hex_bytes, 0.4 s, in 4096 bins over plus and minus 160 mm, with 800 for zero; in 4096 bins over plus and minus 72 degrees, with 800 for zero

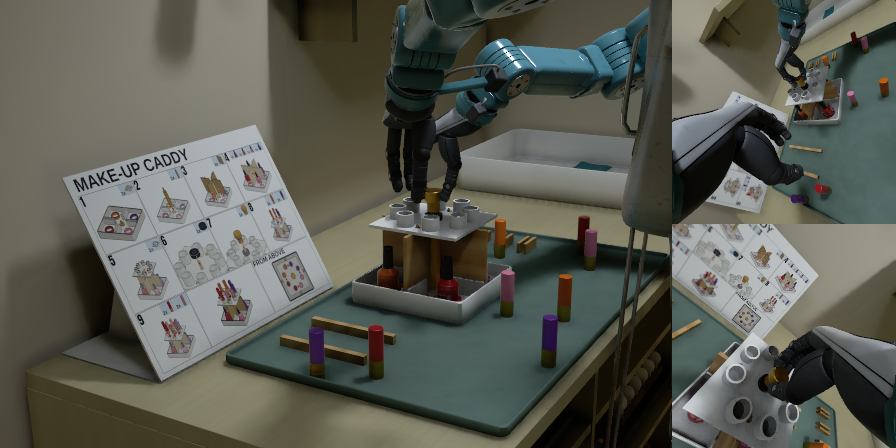R 143 382 1453, -2 100 0, -81 -1 59, 21, tips 14 28 124, 24 64 126, 6 65 125. L 87 302 1181, 0 100 0, 21 0 -98, 42, tips 15 -18 124, 23 -75 126, 6 -75 125. Base. Camera 562, -1 28 96, 100 2 0

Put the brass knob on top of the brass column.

8077FB80F7FA7E7CF6EF180080080080080080080080080080080080080080080090B800800800800800800800800800800800800
